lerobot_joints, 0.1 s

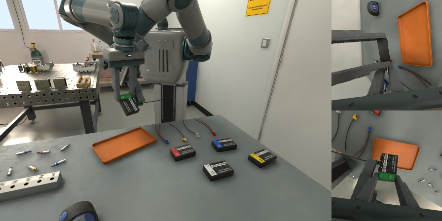R joints 113 1 -105 79 -63 91 11, 578 59 190, -8 -15 -99, 89 -46 0, 49. L joints 121 0 -121 119 89 -99 77, 544 104 163, 48 61 -63, -30 -56 -77, 14. Torso joints 669. Camera 1085 414 395, -86 -32 -40, -36 93 1
{"right_j1.pos": 113.1, "right_j2.pos": 0.9, "right_j3.pos": -104.8, "right_j4.pos": 79.4, "right_j5.pos": -62.9, "right_j6.pos": 90.8, "right_j7.pos": 10.8, "right_grip.pos": 38, "left_j1.pos": 121.3, "left_j2.pos": 0.1, "left_j3.pos": -120.9, "left_j4.pos": 118.7, "left_j5.pos": 88.9, "left_j6.pos": -98.7, "left_j7.pos": 77.3, "left_grip.pos": 11, "t1.pos": 668.9}

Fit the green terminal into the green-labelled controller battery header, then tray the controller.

{"right_j1.pos": 112.6, "right_j2.pos": 1.2, "right_j3.pos": -103.9, "right_j4.pos": 79.5, "right_j5.pos": -61.7, "right_j6.pos": 91.0, "right_j7.pos": 9.8, "right_grip.pos": 31, "left_j1.pos": 121.2, "left_j2.pos": 0.4, "left_j3.pos": -121.0, "left_j4.pos": 118.4, "left_j5.pos": 87.3, "left_j6.pos": -98.0, "left_j7.pos": 76.7, "left_grip.pos": 0, "t1.pos": 669.0}
